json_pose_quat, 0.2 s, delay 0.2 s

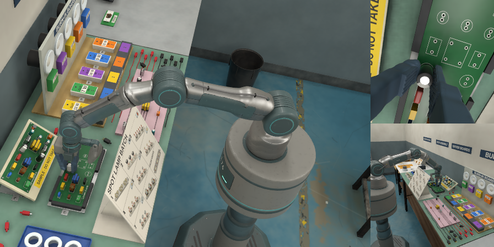R 741 -109 42, 0 0 -100, -94 35 0, 20. Base. Camera 771 1005 1523, -25 -64 -73, -96 22 15
{"arm": {"position": [0.741, -0.109, 0.042], "rotation": [0.002, -0.569, 0.823, 0.000], "gripper": 0.020}, "base": [0.000, 0.000, 0.000]}

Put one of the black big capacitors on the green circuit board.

{"arm": {"position": [0.741, -0.109, 0.041], "rotation": [0.002, -0.568, 0.823, -0.001], "gripper": 0.035}}
